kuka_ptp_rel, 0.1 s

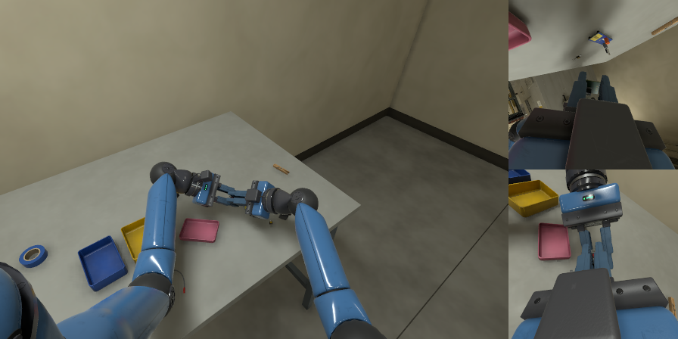R joints -28 38 63 57 -61 -95, 614 260 113, 15 91 -38, 87 6 49, 9. L joints 25 30 75 60 -99 68, 639 262 83, 34 -79 -51, 87 5 50, 24. Torso joints 628. Camera 110 27 711, 71 24 -66, 31 -95 0

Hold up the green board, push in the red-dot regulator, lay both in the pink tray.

R: PTP_REL {A1 0.13, A2 -0.05, A3 -0.01, A4 0.09, A5 -0.07, A6 -0.15}
R: GRIP(0.1)
L: GRIP(0.0)
